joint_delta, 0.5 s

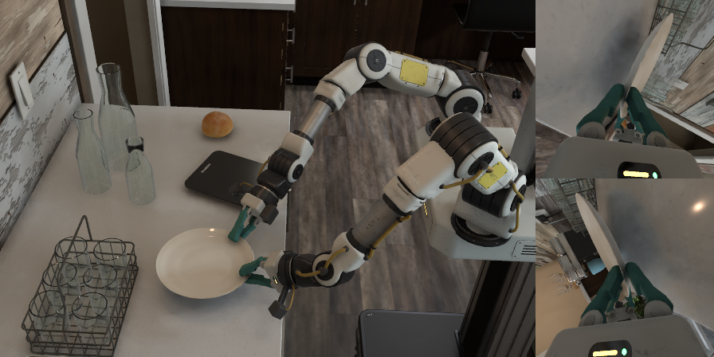R joints -6 61 40 77 -41 -5 -91, 586 226 56, 51 72 -47, -28 -38 -88, 3. L joints 51 37 21 111 -80 -37 -56, 552 330 57, 84 -30 -46, 44 -16 89, 2. Torso joints 648. Camera 484 1162 964, 3 -78 -62, -100 -5 1

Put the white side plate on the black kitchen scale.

R508493500519498454498497 L514500507507524464472498
